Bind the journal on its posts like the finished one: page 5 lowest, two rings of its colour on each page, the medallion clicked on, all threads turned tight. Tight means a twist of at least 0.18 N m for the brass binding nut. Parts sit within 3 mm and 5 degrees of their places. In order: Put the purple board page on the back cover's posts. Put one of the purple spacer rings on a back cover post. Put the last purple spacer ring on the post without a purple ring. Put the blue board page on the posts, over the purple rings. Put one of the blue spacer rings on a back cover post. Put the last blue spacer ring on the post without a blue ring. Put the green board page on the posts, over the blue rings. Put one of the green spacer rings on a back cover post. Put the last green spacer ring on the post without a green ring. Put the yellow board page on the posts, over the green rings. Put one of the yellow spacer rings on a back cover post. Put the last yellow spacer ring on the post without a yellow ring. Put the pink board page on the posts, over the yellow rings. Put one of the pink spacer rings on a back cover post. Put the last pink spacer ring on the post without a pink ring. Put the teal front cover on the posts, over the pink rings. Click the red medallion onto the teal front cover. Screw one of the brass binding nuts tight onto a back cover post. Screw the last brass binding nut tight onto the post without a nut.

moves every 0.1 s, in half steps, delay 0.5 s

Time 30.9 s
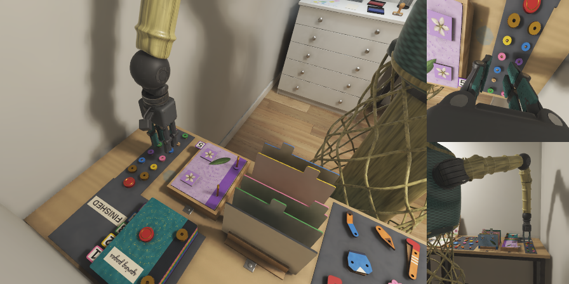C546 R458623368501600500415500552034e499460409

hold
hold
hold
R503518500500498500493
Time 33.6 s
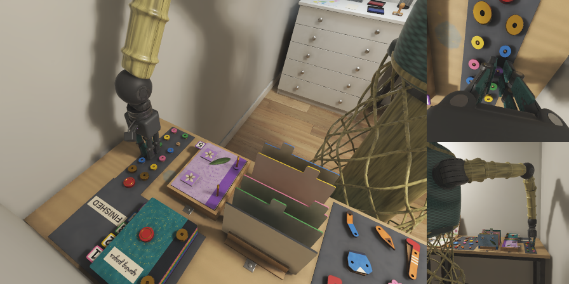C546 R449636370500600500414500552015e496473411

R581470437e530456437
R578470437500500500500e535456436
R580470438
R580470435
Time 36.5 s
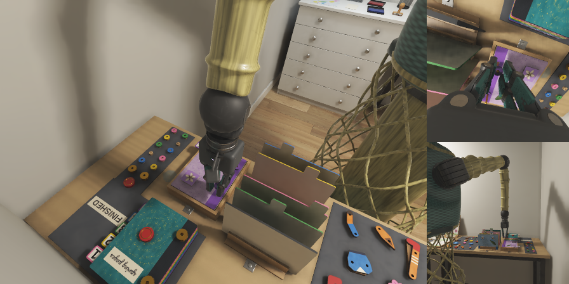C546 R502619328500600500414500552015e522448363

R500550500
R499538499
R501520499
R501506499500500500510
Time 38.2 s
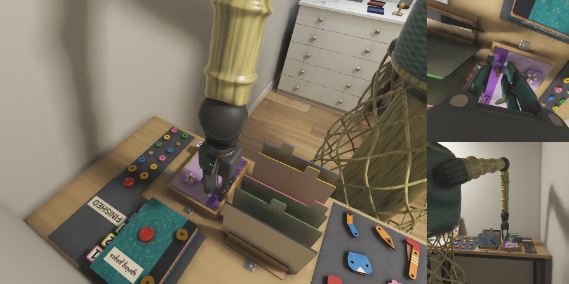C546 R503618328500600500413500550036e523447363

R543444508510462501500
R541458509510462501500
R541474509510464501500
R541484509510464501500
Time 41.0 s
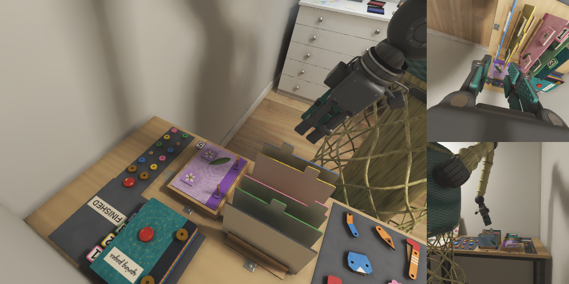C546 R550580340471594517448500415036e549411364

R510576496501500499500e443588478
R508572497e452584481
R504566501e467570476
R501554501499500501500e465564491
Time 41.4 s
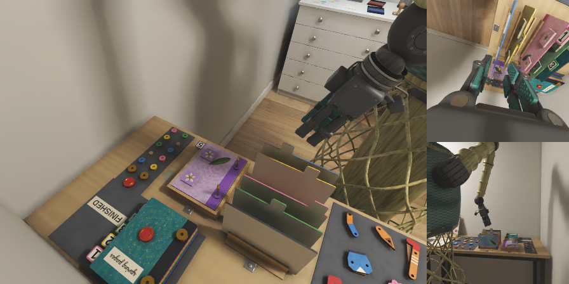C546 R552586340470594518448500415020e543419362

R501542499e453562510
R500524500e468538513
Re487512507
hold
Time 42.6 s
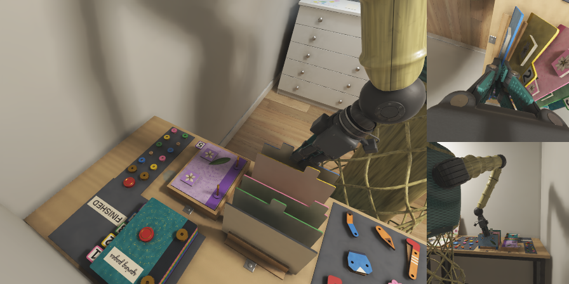C546 R553607339471594518447500415002e527445358

R501412501e516422544
R501400501e516414558
R497394500e521410568
R493398502501502496500e517418578
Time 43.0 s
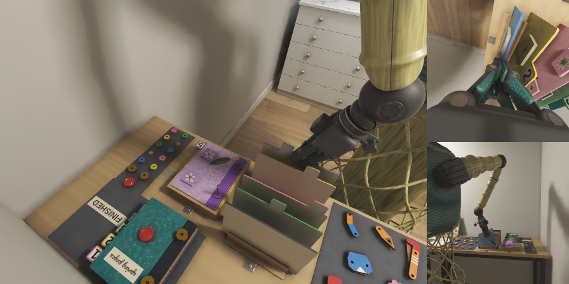C546 R553605339470594518447500415002e528443359

R479420505503510489500e488448592
R461446509504516482500e459484602
R445474513507520476500e438518604
R437490514507522473500
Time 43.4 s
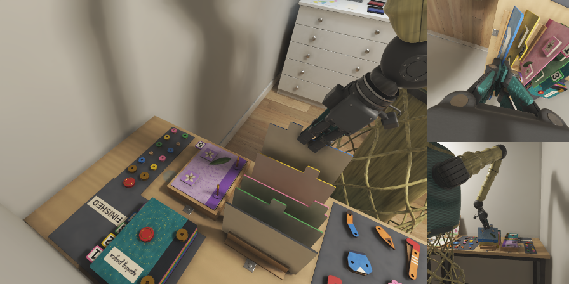C546 R553584339470594518448500415002e532424371

R439496513508524472500
R442494513507524473500
R445496513507524473500
R445498513507524473500e451562570
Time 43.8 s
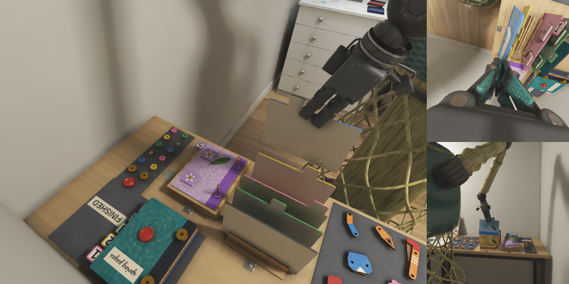C546 R545571341484596523440509420002e525419392

R444500512507524473500e457562561
R444504512507522473500
R448506513508522472500
R451510511507524473500
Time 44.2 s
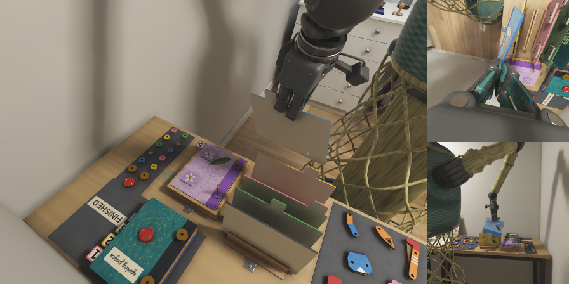C546 R533570344510595529431527433002e513429410

R451512511507524473500
R449514512507522473500
R452514512507522473500
R453514510507524473500
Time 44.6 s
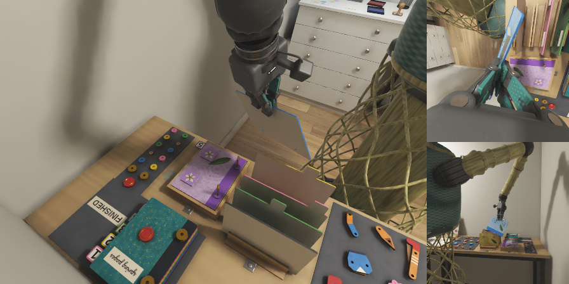C546 R520571347534589530428546447002e504442422

R456514508508524472500
R458516509508522472500e482570513
R458522509507522473500e483572512
R459528510507524473500
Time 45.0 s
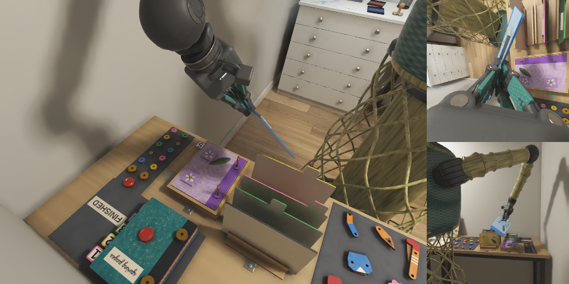C546 R509574350557578526431562462002e499455428

R462532508507524473500
R463534506507524473500
R466536506508524472500
R469538506508524472500
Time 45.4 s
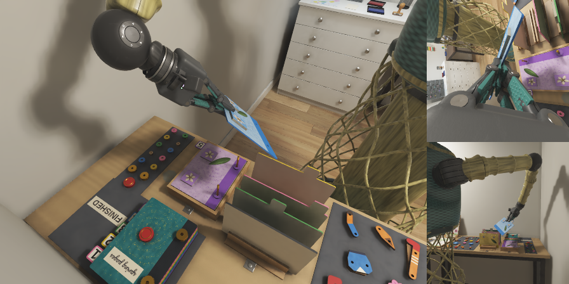C546 R500577352576563518441578478002e495470430

R470544505505522472500
R473550505505522472500
R477560503507524473500
R482564502507524473500
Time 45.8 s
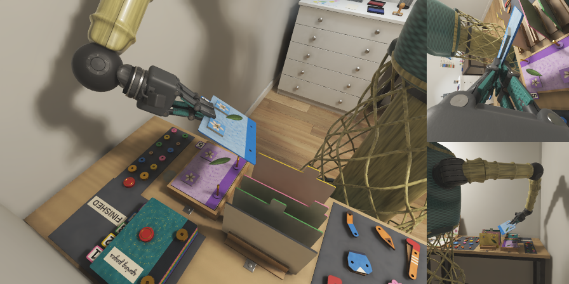C546 R491584354589545506456589492002e493486430

R486554503505520477500
R493540502504514484500
R497520500503508491500
hold
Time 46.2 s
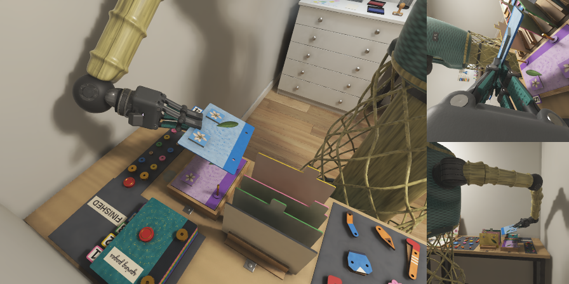C546 R485595355596525491475597502002e493504428

hold
hold
hold
hold
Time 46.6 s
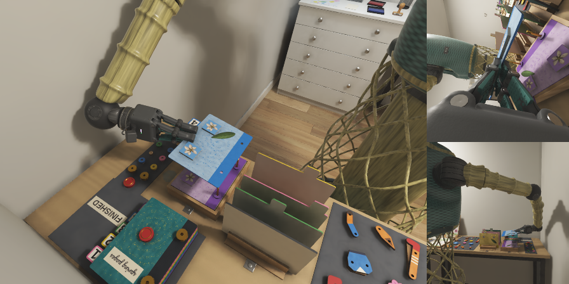C546 R483604355597513481489599507002e494518426

hold
R499522499
R497544500
R497550500
R497544500
R499532499500498500500
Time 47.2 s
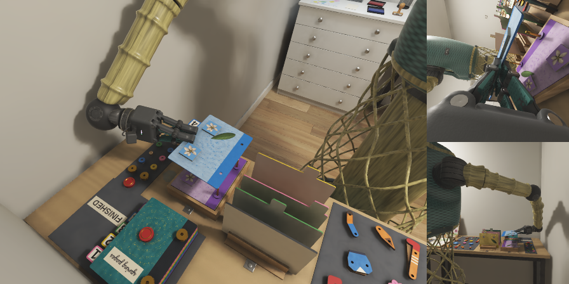C546 R483604355597513481489599507002e494518426

R501524499
R501518499
R504518499
hold
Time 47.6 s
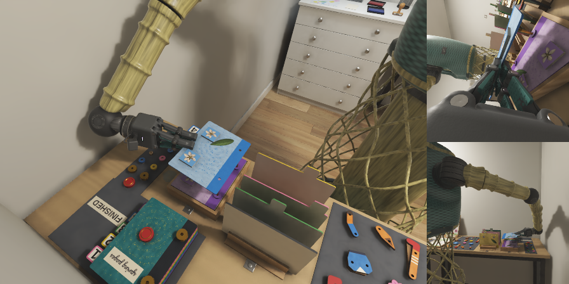C546 R482613355597512481489599507002e497526422

hold
hold
R501500499
R500504500
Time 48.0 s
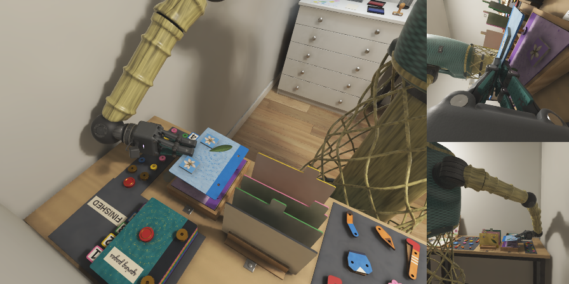C546 R482618355598512482489599507002e498531419

R500518500
R503532500
R503536500
R501532499
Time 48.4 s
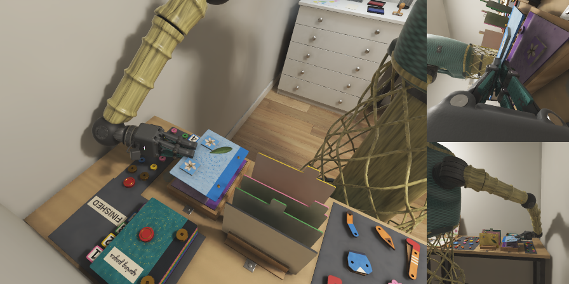C546 R482619355598512482489599507002e498531419

R501520499
hold
hold
hold
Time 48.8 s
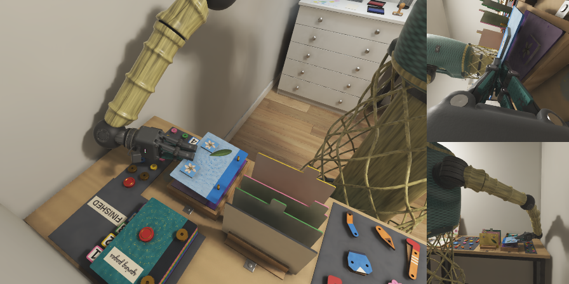C546 R482624355598512482489599507002e500537416

R496494501506500508510
R487488502510500515500
R479486505513500524500
R479492505517500528500
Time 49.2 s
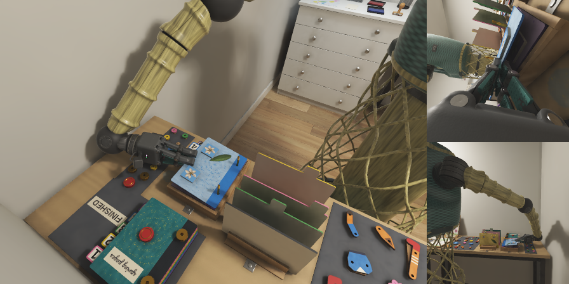C546 R482627355598512482489599507002e501540414

R476492505519500532500e479428519
R479490505519500532500
R479482505519500532500
R480478503519500532518
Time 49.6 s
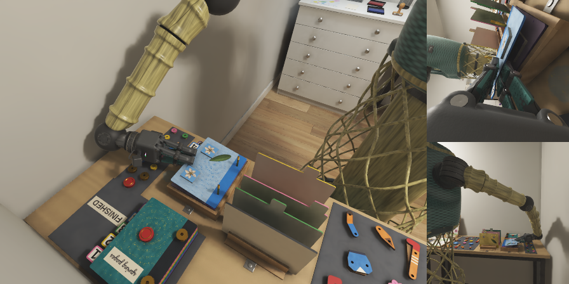C546 R480626355596520483481598512016e498532416

R483474503519500532500
R486474506517502531500
R487484510513504532500
R489496517509504534500
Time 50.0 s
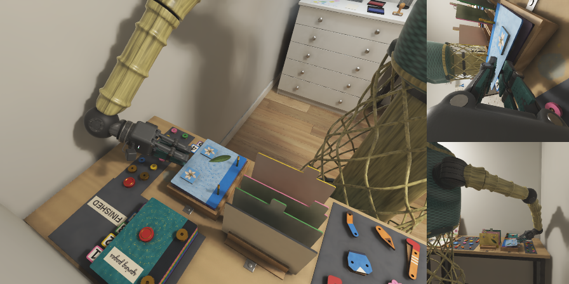C546 R475624357589544487460588525016e495516419

R489504520508504535500
R489508520506504537500
R490510521506506537500
R490508521508506535500
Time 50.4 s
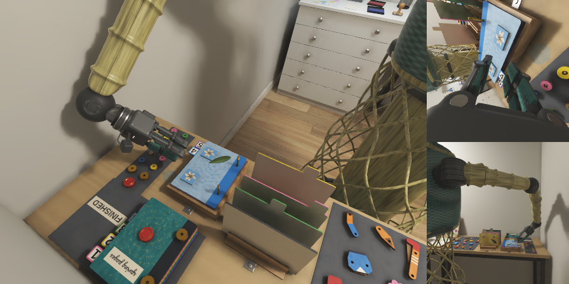C546 R472619357576565493441573536034e493498422

R490508521506506534500
R489508520505504535500e508444497
R489508523505504535500
R489506523506506537500
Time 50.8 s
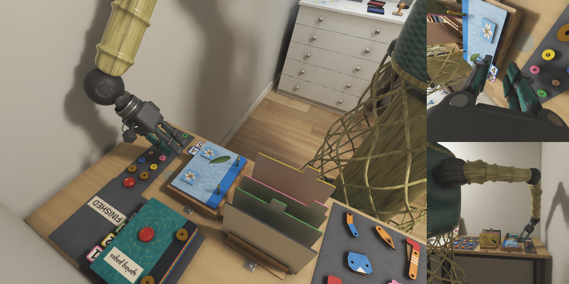C546 R469621362556583494426553541034e493483425

R490508521508506535500
R490506519506506534500
R492504517505504530500
R495502514503502523500
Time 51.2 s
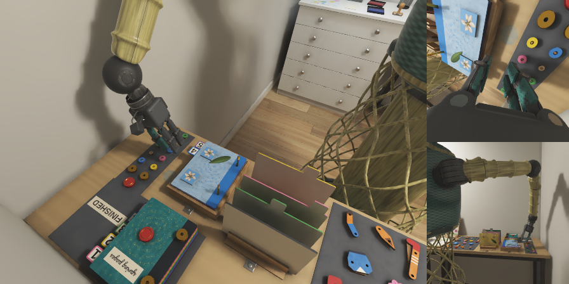C546 R467623366533594496417531546034e495471424

R497502509503502511500
hold
hold
hold
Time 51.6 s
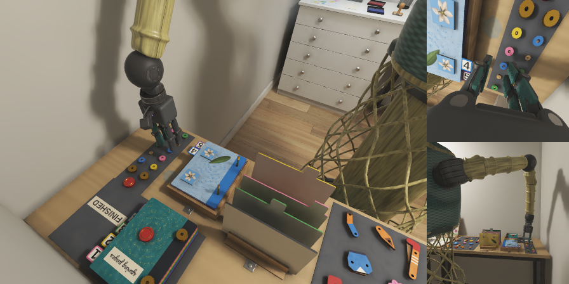C546 R465624371508600499414507551034e499460412

hold
hold
hold
R503518500500500500493
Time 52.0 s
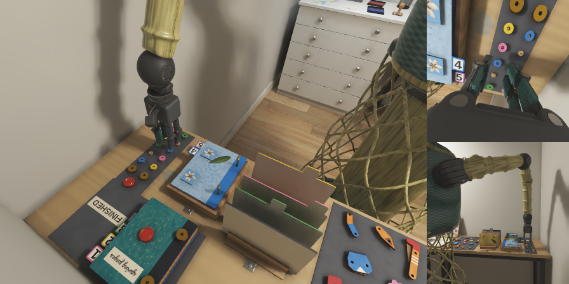C546 R464625373500600500415500552034e500458407

R503536500
R503542500
R500536500500500503500
R500530500
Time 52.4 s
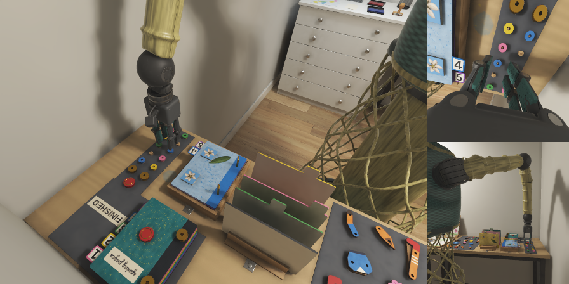C546 R464625372500600500415500552034e500458407

R503524500
hold
R500504500
hold
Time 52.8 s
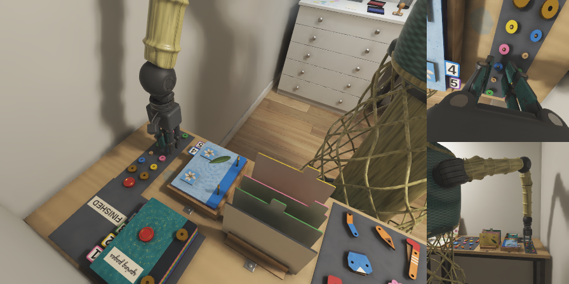C546 R464633372500600500415500552027e499464404

R500498500500500500485
hold
hold
hold
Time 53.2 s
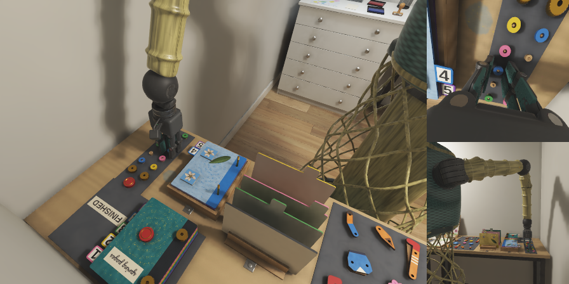C546 R464636373499600500415499552027e499467403

hold
R501500499
hold
hold
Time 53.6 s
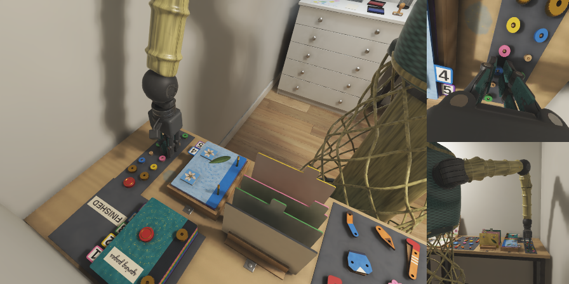C546 R464636372499600500415499552015e499467403

hold
R503472500
R508446497
R535436484
R566444472
R584452465
R591460461
R594464461
